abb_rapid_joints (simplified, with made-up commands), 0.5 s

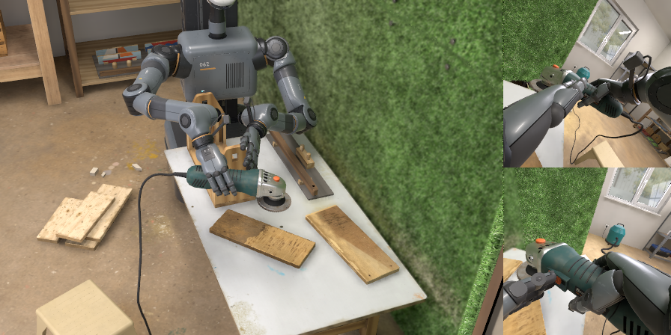R joints 80 44 -55 68 66 -59 51, 800 -123 579, 12 34 -93, 99 -7 10, 38, tips 27 16 126, 27 80 125, 6 62 125, -14 58 119. L joints 46 19 -34 100 20 -47 100, 677 -101 598, 23 -92 -31, -97 -22 -6, 28, tips 58 -103 74, 33 -142 96, 6 -152 103, -22 -144 97. Torso joints 89. Base. Camera 2218 -427 1711, -78 20 -59, 24 97 1
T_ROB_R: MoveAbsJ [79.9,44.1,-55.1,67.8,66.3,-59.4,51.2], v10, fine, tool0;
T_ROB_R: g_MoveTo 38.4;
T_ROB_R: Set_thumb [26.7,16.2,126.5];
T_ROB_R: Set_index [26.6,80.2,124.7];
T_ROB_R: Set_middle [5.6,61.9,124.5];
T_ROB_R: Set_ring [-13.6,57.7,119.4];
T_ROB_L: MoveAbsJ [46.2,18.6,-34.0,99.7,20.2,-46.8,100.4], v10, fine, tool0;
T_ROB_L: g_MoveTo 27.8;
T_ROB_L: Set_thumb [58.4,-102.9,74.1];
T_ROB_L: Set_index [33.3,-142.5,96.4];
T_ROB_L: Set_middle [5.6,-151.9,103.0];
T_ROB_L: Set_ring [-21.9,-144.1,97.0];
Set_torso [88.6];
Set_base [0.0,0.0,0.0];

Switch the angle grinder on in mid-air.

T_ROB_R: MoveAbsJ [79.0,45.7,-53.7,69.4,68.1,-58.8,48.8], v20, fine, tool0;
T_ROB_R: g_MoveTo 24.3;
T_ROB_R: Set_thumb [18.6,36.3,124.3];
T_ROB_R: Set_index [23.7,51.0,117.9];
T_ROB_R: Set_middle [5.6,49.1,119.3];
T_ROB_R: Set_ring [-13.9,57.4,119.3];
T_ROB_L: MoveAbsJ [44.0,18.0,-34.4,103.8,15.6,-50.1,103.0], v40, fine, tool0;
T_ROB_L: g_MoveTo 36.5;
T_ROB_L: Set_thumb [58.4,-103.6,74.4];
T_ROB_L: Set_index [33.6,-142.6,96.0];
T_ROB_L: Set_middle [5.6,-169.4,72.1];
T_ROB_L: Set_ring [-22.0,-144.1,97.0];
